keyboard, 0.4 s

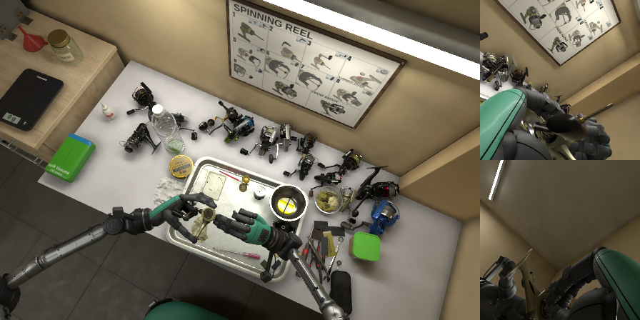R -50 819 148, -90 2 43, -9 -99 -14, 0, tips 15 42 123, 24 53 125, 6 58 125, -10 42 58, -21 41 53. L -95 808 146, 90 0 -44, -44 -6 -90, 84, tips 14 5 125, 24 -91 126, 6 -97 126, -10 -43 56, -22 -42 51. Base. Camera 1039, 0 93 36, 100 0 0

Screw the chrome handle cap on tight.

R> a1 r1 s1 k35 e1 j17 little -1 -1 1 L> x15
